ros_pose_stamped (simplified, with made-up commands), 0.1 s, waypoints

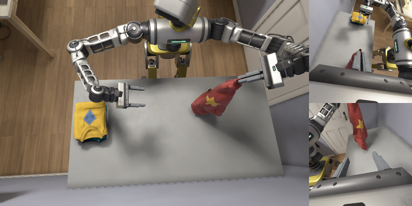R 391 -204 1091, 2 93 -37, 100 -3 0, 69. L 407 178 1293, -3 -72 -69, -100 3 1, 4. Base. Camera 639 -195 1902, -26 6 -96, 8 100 4
right_pose: {position: {x: 0.3908, y: -0.2035, z: 1.0909}, orientation: {x: -0.593, y: -0.576, z: -0.401, w: 0.393}}
right_gripper: {position: 0.0693}
left_pose: {position: {x: 0.4068, y: 0.1775, z: 1.2934}, orientation: {x: 0.641, y: -0.660, z: 0.270, w: 0.285}}
left_gripper: {position: 0.0038}
base: {forward: 0.0000, left: 0.0000, turn_left: 0.000}

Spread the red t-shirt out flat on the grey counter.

right_pose: {position: {x: 0.3897, y: -0.1988, z: 1.0964}, orientation: {x: -0.584, y: -0.566, z: -0.415, w: 0.408}}
left_pose: {position: {x: 0.4059, y: 0.1565, z: 1.3274}, orientation: {x: 0.639, y: -0.657, z: 0.276, w: 0.291}}
left_gripper: {position: 0.0033}
base: {forward: 0.0002, left: 0.0000, turn_left: -0.001}
